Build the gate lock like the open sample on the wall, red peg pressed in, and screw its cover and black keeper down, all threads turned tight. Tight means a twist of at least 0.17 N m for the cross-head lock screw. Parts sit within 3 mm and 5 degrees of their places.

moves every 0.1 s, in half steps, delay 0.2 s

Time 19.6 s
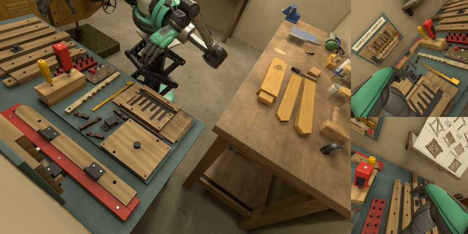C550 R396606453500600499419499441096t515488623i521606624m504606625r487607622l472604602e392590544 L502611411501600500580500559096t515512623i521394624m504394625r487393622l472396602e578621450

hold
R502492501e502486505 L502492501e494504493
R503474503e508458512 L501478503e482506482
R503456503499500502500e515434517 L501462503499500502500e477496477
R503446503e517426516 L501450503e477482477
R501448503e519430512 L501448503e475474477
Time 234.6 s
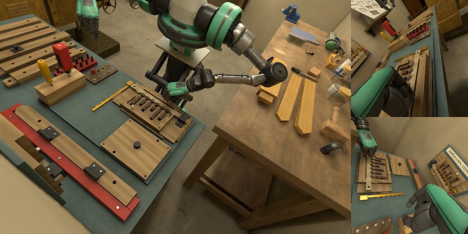C550 R438610432500600499528499404009t515530624i516564626m506543574r490540566l478539559e417580537 L526659400487599500599513495000t521456580i518456623m506457574r490460566l477461560e638609414

L499516497i498493502
L501518498e499498497
Li498492503e498500499
Li498491503
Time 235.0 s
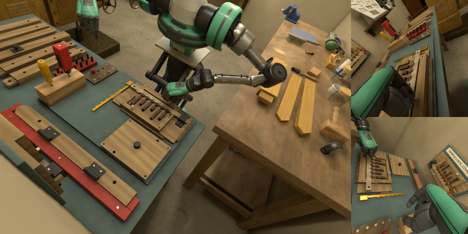C550 R438610433500600498528498404009t515530624i516564626m506543574r490540566l478539559e417580536 L525659399487599500599513495000t521457580i518457623m506457574r490460566l477461560e637609413

Li498490503
Li497487504
L503514499i497487504
Li497487504
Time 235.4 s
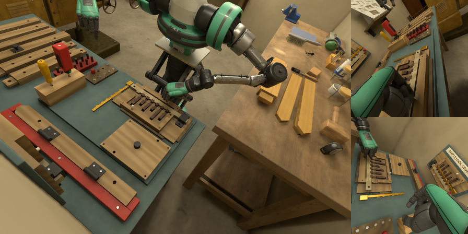C550 R438610433500600498528498404009t515530624i516564626m506543574r490540566l478539559e417580537 L525659399487599500599513495000t521456580i518456623m506457574r490460566l477461560e637609413

L503516499i497488503
L503520499
L503522499
L504526500i497487503
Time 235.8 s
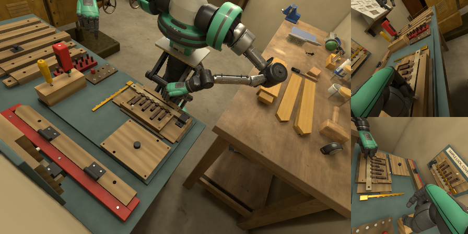C550 R438610433500600498528498404009t515530624i516564626m506543574r490540566l478539559e417580537 L525659399486599500599514495000t521456580i517454624m506457574r490460566l477461560e637609413

L505528498
hold
L505530498
L505528498i497486503
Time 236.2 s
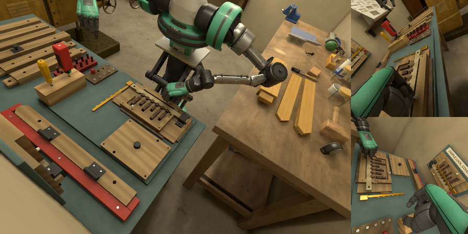C550 R438610433500600498528498404009t515530624i516564626m506543574r490540566l478539559e417580537 L525659399486599500599514495000t521456580i517454624m506457574r490460566l477461560e637609413

L504518500
L504504500i497485504
L507492499
L509482499
L506482500500502500500i500502500
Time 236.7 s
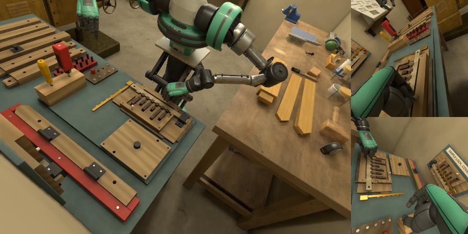C550 R438610432500600499528499404009t515530624i516564626m506543574r490540566l478539559e417580537 L526659399487599500599513495000t521456580i516447626m506457574r490460566l477461560e638607413

L504490502i501507498
Li501508498
hold
Li501504499
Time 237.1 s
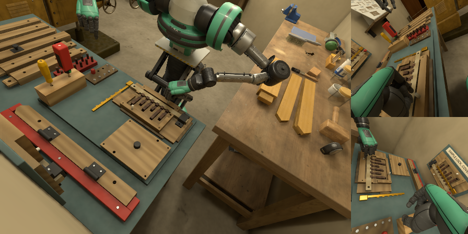C550 R438610432500600498528498404009t515530624i516564626m506543574r490540566l478539559e417580537 L527656399487599500599513494000t521456580i516447626m506457574r490460566l477461560e638606414

L497504501
L497508501
L496510500502498501500
L496510500i500501500
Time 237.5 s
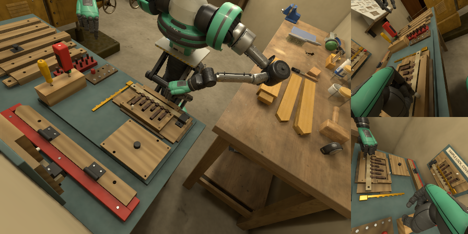C550 R438610432500600499528499404009t515530624i516564626m506543574r490540566l478539559e417580537 L527657399487599500599513494000t521456580i517451625m506457574r490460566l477461560e638606413

L496510498
L500510500
L502508501
L504506502
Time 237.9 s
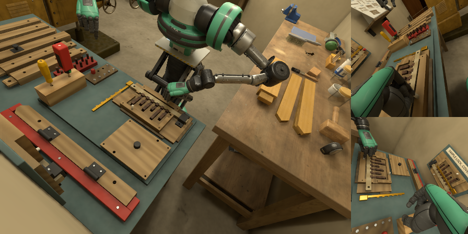C550 R438610432500600499528499404009t515530624i516564626m506543574r490540566l478539559e417580537 L526659399487599501599513495000t521456580i517453624m506457574r490460566l477461560e638607413

L506506500
hold
hold
L504508502
